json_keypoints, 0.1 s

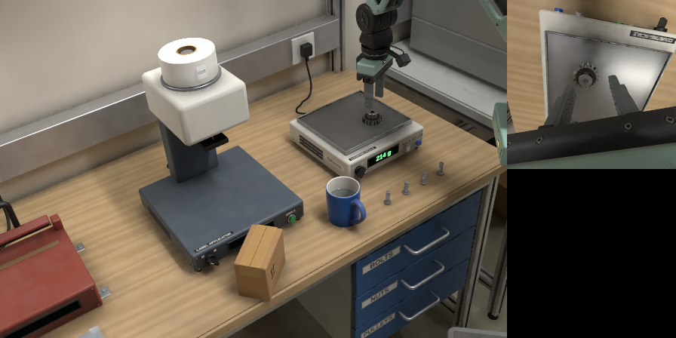R 576 -360 161, 0 1 -100, 39 92 0, 49. Camera 526 963 950, 23 -76 -60, -97 -21 -10
{"arm": {"points": [576.6, -361.2, 280.5, 562.6, -392.2, 160.4, 589.4, -328.4, 160.7]}}

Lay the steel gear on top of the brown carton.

{"arm": {"points": [580.3, -377.6, 252.3, 566.9, -409.2, 132.3, 593.7, -345.3, 132.4]}}
